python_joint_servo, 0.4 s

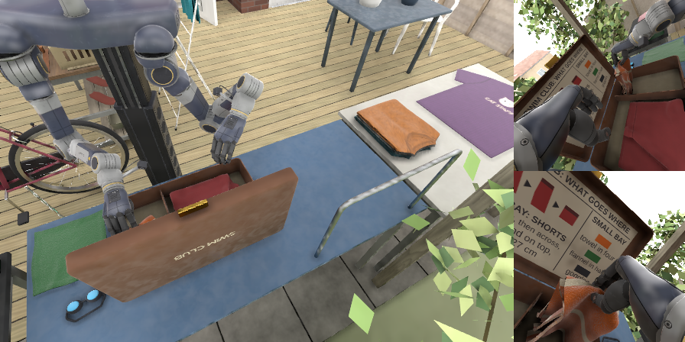R joints -26 15 -23 92 -35 -41 44, 510 130 1024, 54 27 -80, 75 28 60, 7, tips 15 30 124, 22 52 126, 3 53 129, -13 48 122, -28 85 110. L joints 103 31 -34 114 85 -114 -47, 287 396 1112, 22 -13 -97, -83 49 -26, 42, tips 15 -18 124, 21 -75 125, 4 -76 125, -13 -76 122, -27 -78 109. Torso joints 694. Base. Camera 897 463 1806, -61 5 -79, 5 100 2
right.servo_j([-0.449, 0.263, -0.409, 1.610, -0.604, -0.724, 0.761])
right.gripper.move(0.007)
right.move_thumb(0.015, 0.030, 0.124)
right.move_index(0.022, 0.052, 0.126)
right.move_middle(0.003, 0.053, 0.129)
right.move_ring(-0.013, 0.048, 0.122)
right.move_little(-0.028, 0.085, 0.110)
left.servo_j([1.806, 0.542, -0.586, 1.998, 1.482, -1.996, -0.820])
left.gripper.move(0.042)
left.move_thumb(0.015, -0.018, 0.124)
left.move_index(0.021, -0.075, 0.125)
left.move_middle(0.004, -0.076, 0.125)
left.move_ring(-0.013, -0.076, 0.122)
left.move_little(-0.027, -0.078, 0.109)
torso.move(0.694)
base.move(0.000, 0.000, 0.000)

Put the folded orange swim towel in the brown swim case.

right.servo_j([-0.450, 0.194, -0.416, 1.684, -0.587, -0.773, 0.726])
right.gripper.move(0.000)
right.move_thumb(0.020, 0.071, 0.103)
right.move_index(0.017, 0.024, 0.111)
right.move_middle(0.005, 0.035, 0.118)
right.move_ring(-0.013, 0.046, 0.121)
